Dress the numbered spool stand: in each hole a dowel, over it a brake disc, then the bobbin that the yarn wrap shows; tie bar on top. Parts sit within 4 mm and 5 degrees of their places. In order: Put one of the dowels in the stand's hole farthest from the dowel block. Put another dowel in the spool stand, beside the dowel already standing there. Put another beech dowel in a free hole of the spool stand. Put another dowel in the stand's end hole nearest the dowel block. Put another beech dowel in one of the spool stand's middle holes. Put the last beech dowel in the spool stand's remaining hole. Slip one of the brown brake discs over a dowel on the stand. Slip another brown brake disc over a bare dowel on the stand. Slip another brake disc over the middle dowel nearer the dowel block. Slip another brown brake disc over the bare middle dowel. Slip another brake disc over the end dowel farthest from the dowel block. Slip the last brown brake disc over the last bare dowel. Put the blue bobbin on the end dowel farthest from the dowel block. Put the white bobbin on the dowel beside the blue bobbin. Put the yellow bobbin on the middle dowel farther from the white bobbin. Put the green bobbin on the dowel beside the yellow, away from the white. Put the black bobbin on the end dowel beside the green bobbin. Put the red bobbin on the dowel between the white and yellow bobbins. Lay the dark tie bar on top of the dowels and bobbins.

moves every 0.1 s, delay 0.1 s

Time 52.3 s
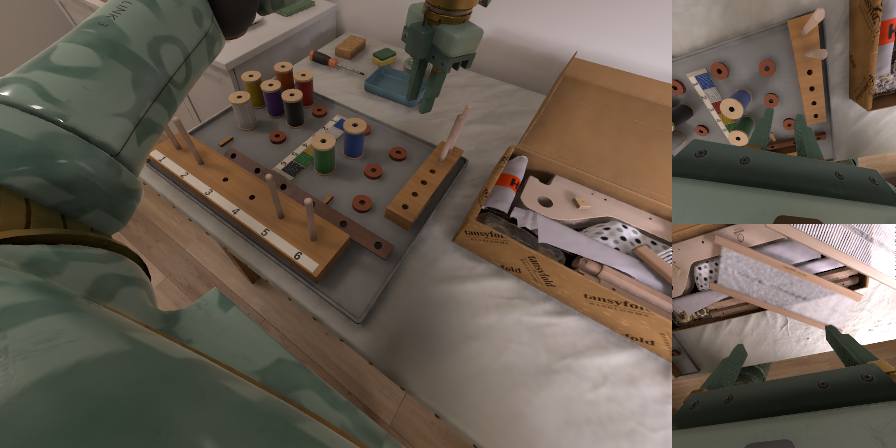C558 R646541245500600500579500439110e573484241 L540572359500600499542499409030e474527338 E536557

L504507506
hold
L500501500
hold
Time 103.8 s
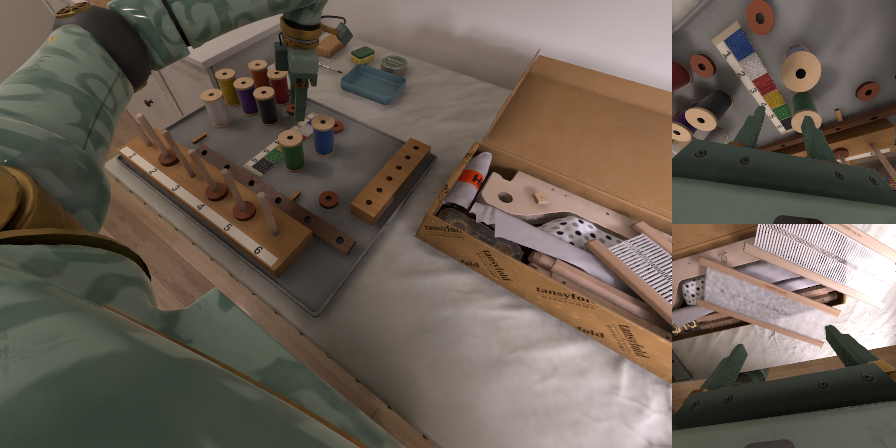C558 R646541245500600500579500439110e573484241 L485588382488599497517499401051e434543341 E536557

L534500534502518492500
L533502532501517493500
L527505526501514494500
L520507519501510496500
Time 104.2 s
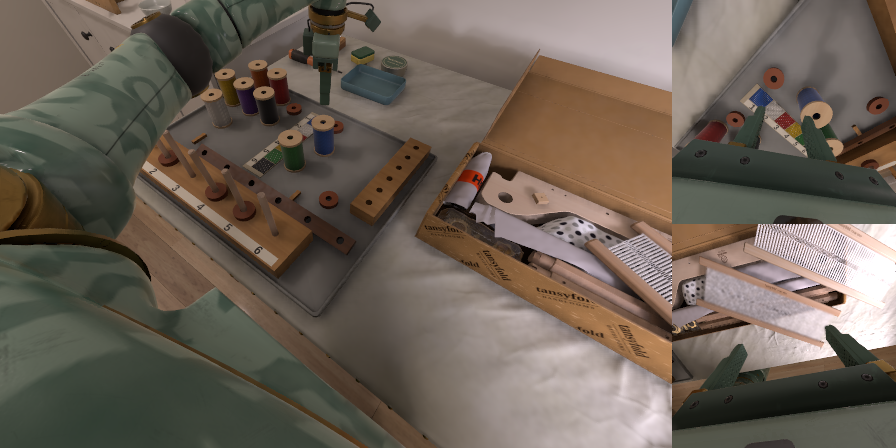C558 R646541245500600500579500439110e573484241 L499589395498600499492499400051e452546342 E536557

L511508511501506498500
L505507505
hold
hold
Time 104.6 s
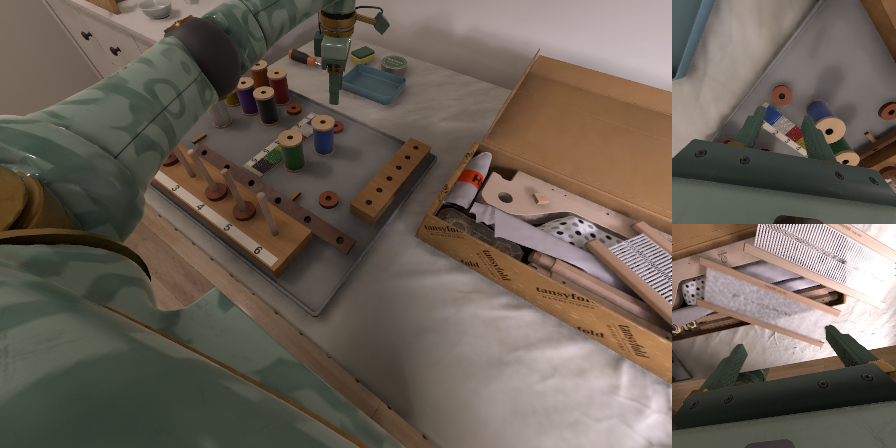C558 R646541245500600500579500439110e573484241 L502592398499600499487499401051e458546342 E536557

hold
hold
hold
L499504500
L500510501
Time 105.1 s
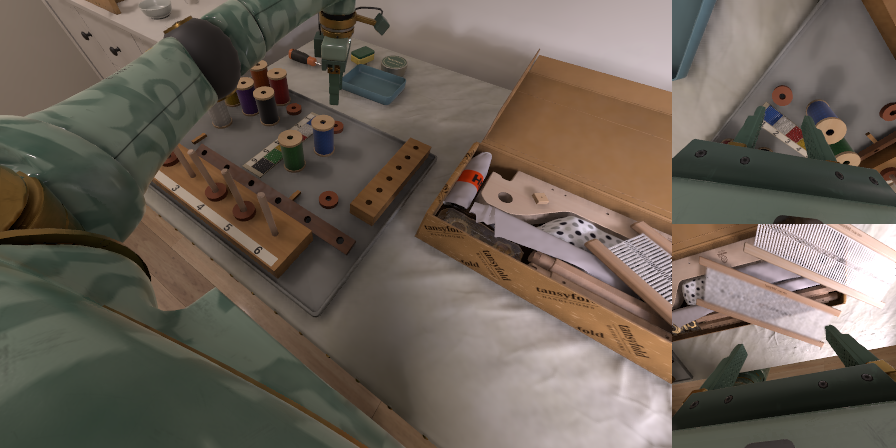C558 R646541245500600500579500439110e573484241 L502593398500600500487500401051e458547342 E536557

L500517501500500499500
L500524501
L500529501
L501530500
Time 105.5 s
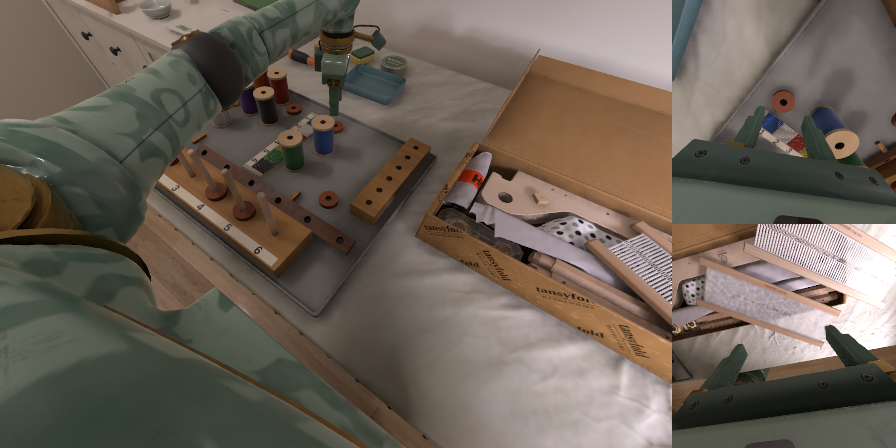C558 R646541245500600500579500439110e573484241 L502603399500600500487500401051e459551341 E536557

L500529500
L499527500
L500519499
L500511499
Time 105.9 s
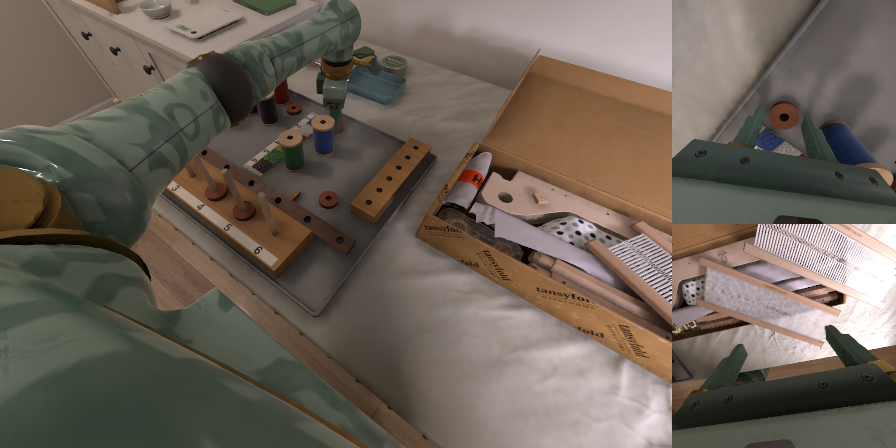C558 R646541245500600500579500439110e573484241 L502615399500600500487500401051e461556339 E536557

L500504500
L499501500
hold
hold
hold
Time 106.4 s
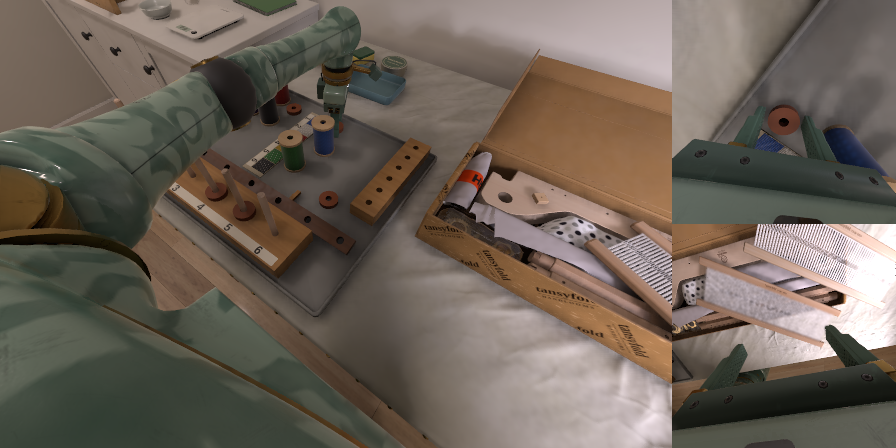C557 R646541245500600500579500439110e573484241 L502616399500600500487500401051e461556339 E536557

L499501500500500500484
hold
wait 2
L500500499
L499495500
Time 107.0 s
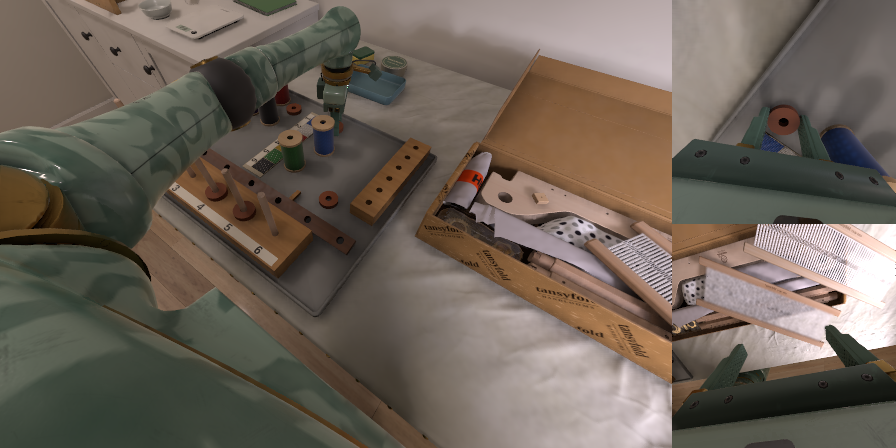C557 R646541245500600500579500439110e573484241 L502616399500600500487500401040e461556339 E536557

L499488500500500500490
L495478499500498500500
L490472498500495500500
L480473496500491500500
